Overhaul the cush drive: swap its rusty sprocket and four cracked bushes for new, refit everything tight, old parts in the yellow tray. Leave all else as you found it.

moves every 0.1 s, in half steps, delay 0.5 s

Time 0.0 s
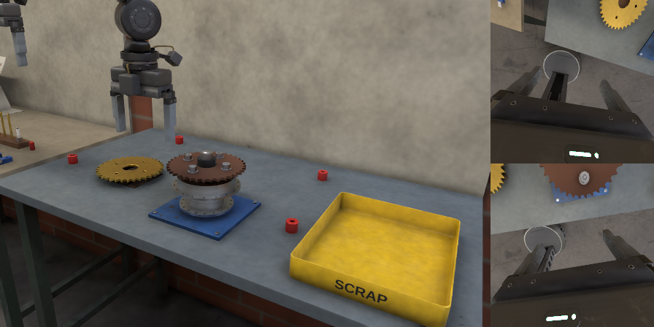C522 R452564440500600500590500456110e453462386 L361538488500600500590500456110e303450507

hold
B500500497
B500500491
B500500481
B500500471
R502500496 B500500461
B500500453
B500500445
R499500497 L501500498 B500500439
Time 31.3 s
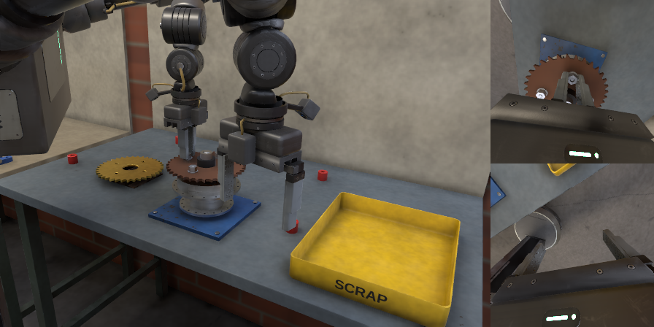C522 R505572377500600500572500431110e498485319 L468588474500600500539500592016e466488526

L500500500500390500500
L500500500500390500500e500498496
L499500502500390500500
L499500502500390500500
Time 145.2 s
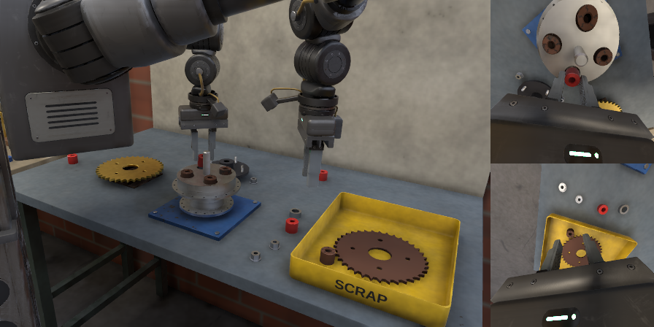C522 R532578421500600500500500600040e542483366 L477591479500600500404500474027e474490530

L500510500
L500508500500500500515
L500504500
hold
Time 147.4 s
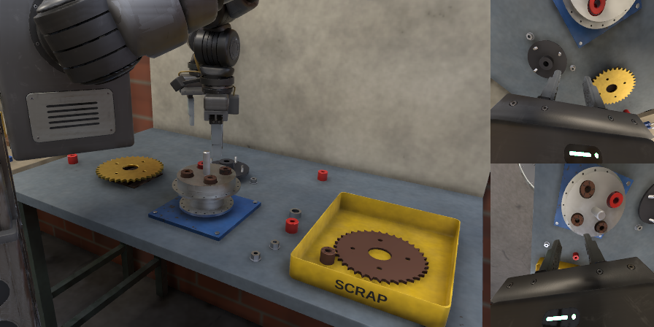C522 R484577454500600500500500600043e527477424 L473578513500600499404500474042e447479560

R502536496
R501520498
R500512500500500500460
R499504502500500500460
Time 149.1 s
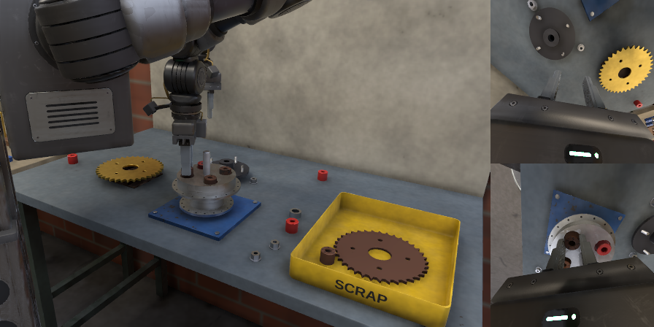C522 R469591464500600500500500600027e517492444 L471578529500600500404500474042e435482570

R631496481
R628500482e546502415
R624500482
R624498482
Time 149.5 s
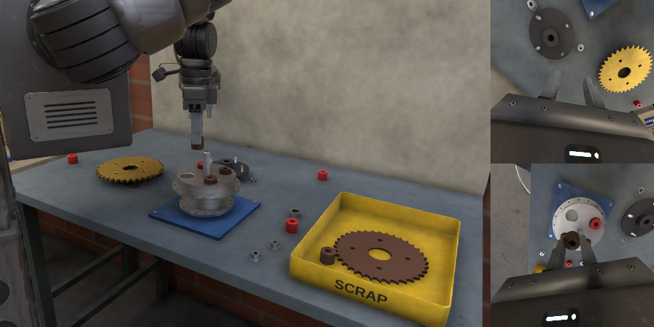C522 R478573463500600500500500600027e520475433 L470578529500600500404500474042e435482570

R626500481
R628500482
R630500483e514504458
R625500483e508502471
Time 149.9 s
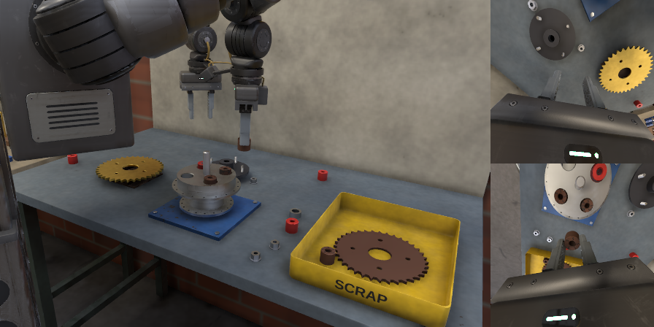C522 R505573459499600500500500600027e532476414 L471578529500600500404500474042e435482570

R623504484
R616526485
R603554489
R571588492
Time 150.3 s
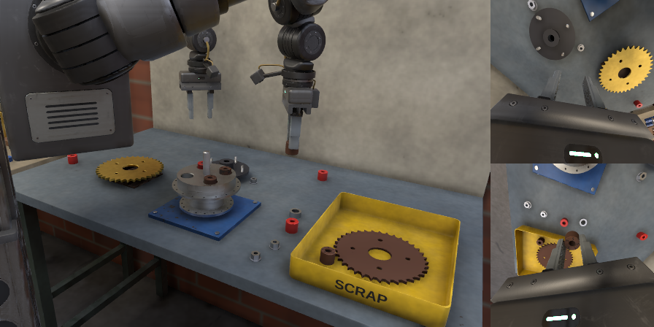C522 R531573455499600500500500600027e538478400 L471578529500600500404500474042e435482570

R538612497
R513624501e517596510
R502624501
R497602501
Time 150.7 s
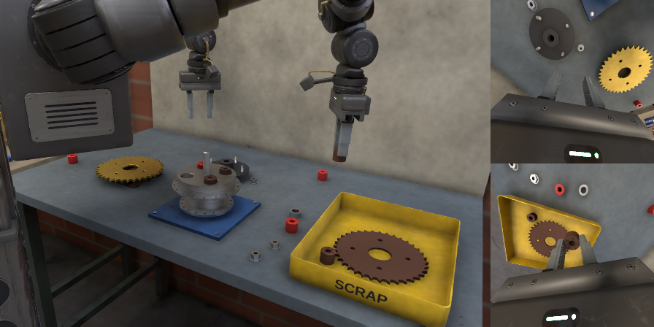C522 R556576451499600500500500600027e540481396 L470578529500600500404500474042e435482570

R497572503
R497546503
R495532502
R497518503
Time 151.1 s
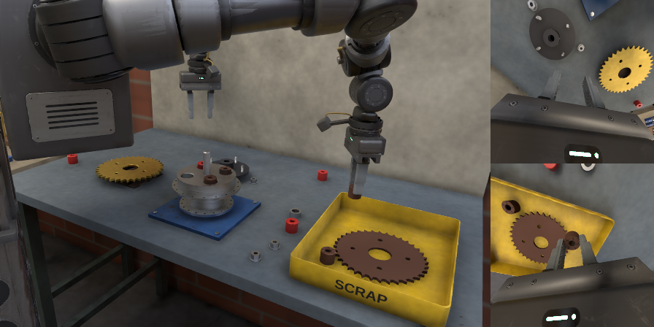C522 R564599449499600499500501600027e543497399 L470578529500600500404500474042e435482570

R497512501500500500513
hold
R500502500
hold
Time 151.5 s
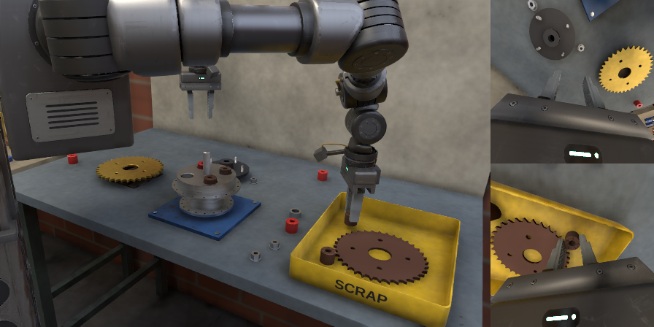C522 R564613449500600500500500600027e544509402 L471578529500600500404500474042e435482570

hold
hold
R500464500
R495432498500500500503
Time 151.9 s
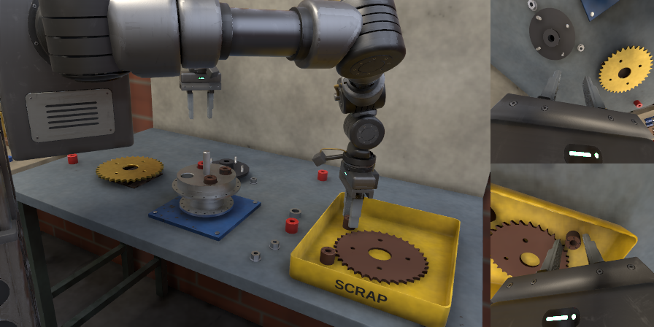C522 R564616450500600500500500600040e544512402 L471578529500600500404500474042e435482570

R463424495
R422444490500500500505e504450467
R393466486e502468475
R380488484e502482481
R388500486
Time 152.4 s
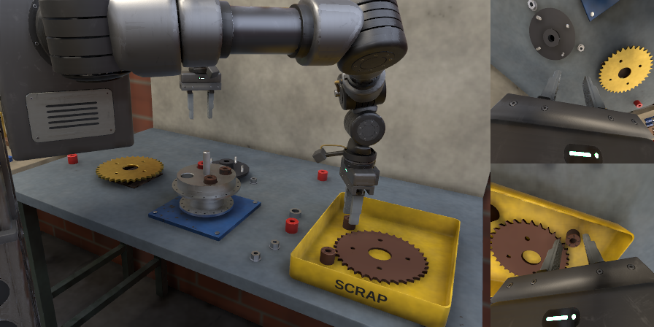C522 R564611450500600500500500600040e544510402 L471578529500600500404500474042e435482570

R407506488
R441516494
R469526497499500502503
R489522500
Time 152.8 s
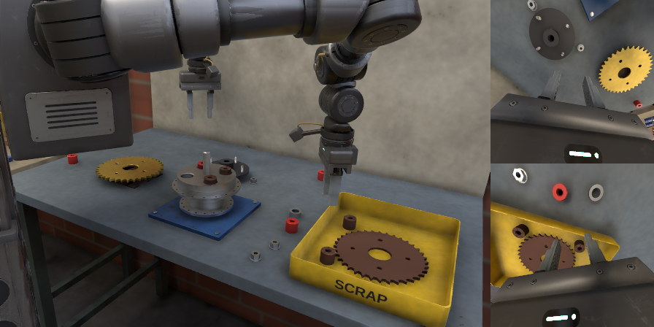C522 R547601448501600500500500600045e545500396 L470578529500600500404500474042e435482570

R496512498
R500504500
hold
hold
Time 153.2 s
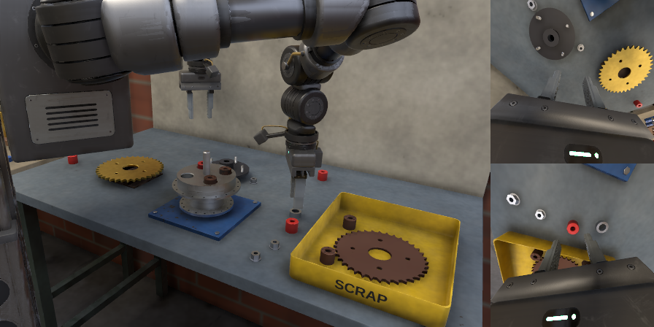C522 R531603446501600500500500600045e545501396 L470578529500600500404500474042e434482570

hold
hold
hold
R501522503
R501544507
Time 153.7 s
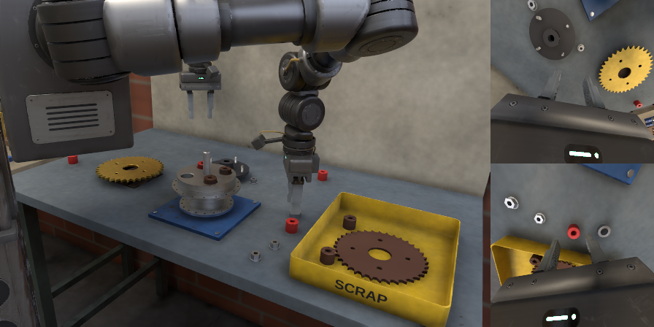C522 R530605446500600500500500600048e545503397 L470578529500600500404500474042e434482570

R499550506
R499540502
R498528499
R498518499
R500508500
hold
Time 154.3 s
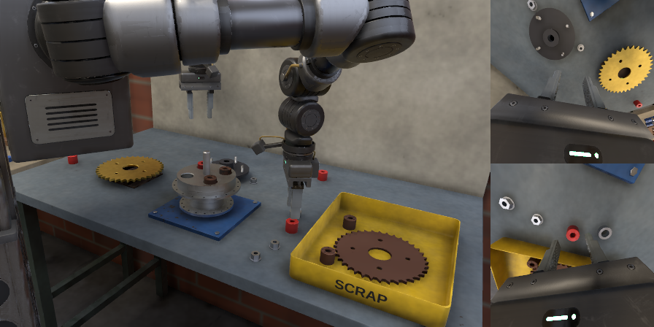C522 R530610446500600500500500600048e545507398 L470578529500600500404500474042e434482570

hold
R500500500502500501460
R500500500502500501460
R498500499500500500460
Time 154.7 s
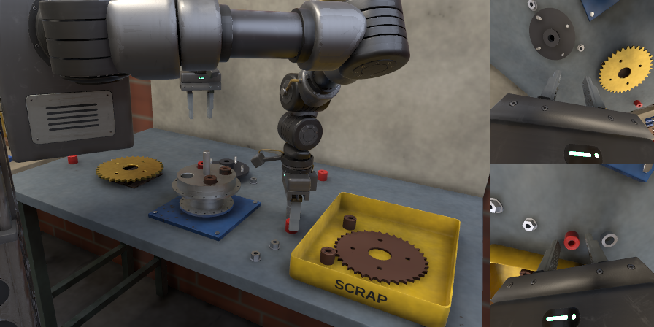C522 R530616447500600500500500600048e545512399 L470578529500600500404500474042e434482570

R500500500500500500467
hold
hold
hold
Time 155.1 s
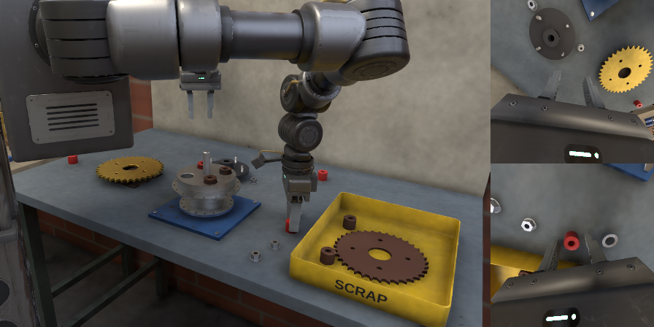C522 R530617447500600500500500600040e545512399 L470578529500600500404500474042e434482570

hold
R498466499e500466500
R498430499500498500500e498442495
R499398502501496498500e497420488 Le499496497
R496384498498492499500
R493368501498490499500
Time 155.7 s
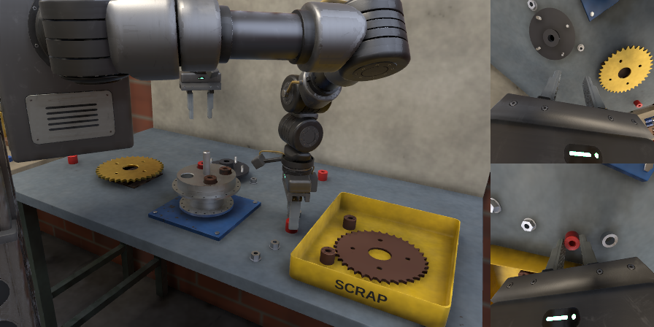C522 R530617447500600500500500600028e545512399 L470578529500600500404500474042e434482570

R481376505497490501500
R450394513499490502500
R420416522499490502500
R396448528497490501500e468450558
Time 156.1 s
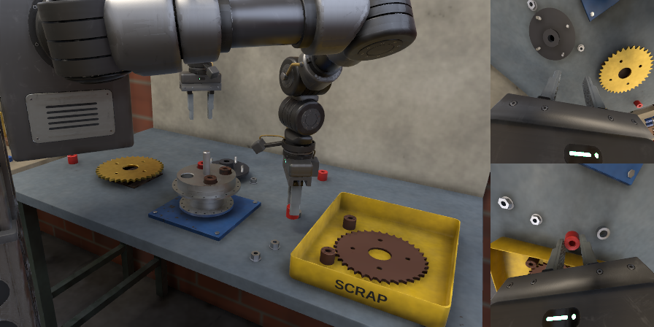C522 R530605447500600501498499600028e545503397 L470579529499600500404499474042e435482570

R382476531498490499500e465468581
R374494532500490500500e460484592
R374498534499490502500e455492598
R376500533499490502500e445492600
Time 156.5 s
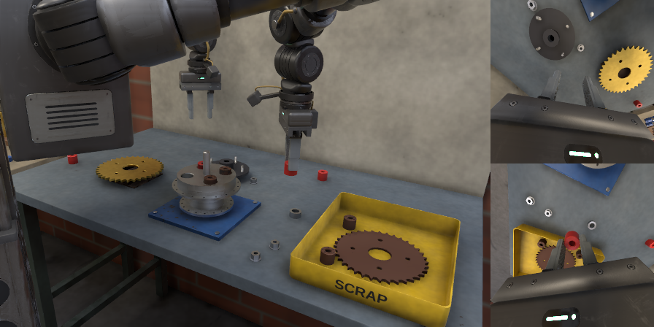C522 R525580448500600501491499600028e541484395 L471578529500600500404500474042e435481569

R376504533499492502500
R384518530500492500500
R398536527502490501500
R438556516502492501500
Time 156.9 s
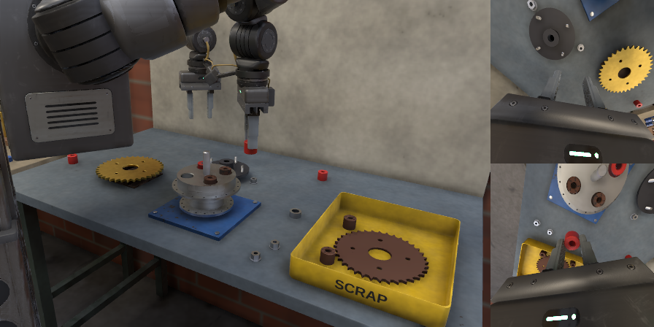C522 R502573455501600500484500599028e534477410 L470578529500600500404500474042e435481569

R478566506
R501556498499498502500
R503536497
R500518500
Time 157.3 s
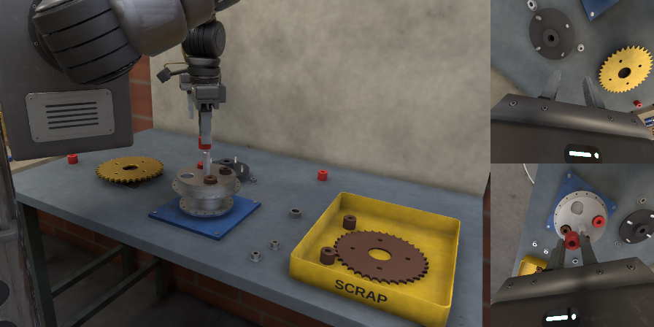C522 R477574462501600500478501598028e521477432 L470578529500600500404500474042e435481569

R497508501
R500502500
hold
hold
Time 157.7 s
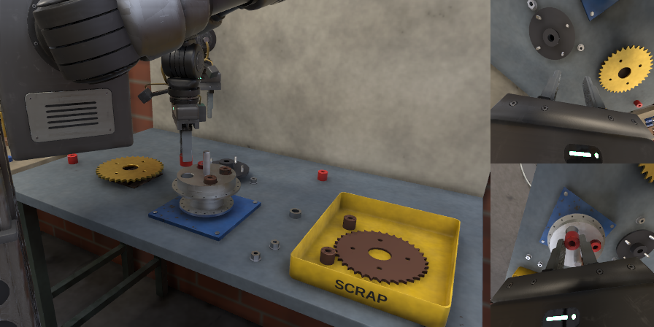C522 R469586464500600500474500597028e517487442 L470578529500600500404500474042e435481569

R500500500
hold
hold
hold
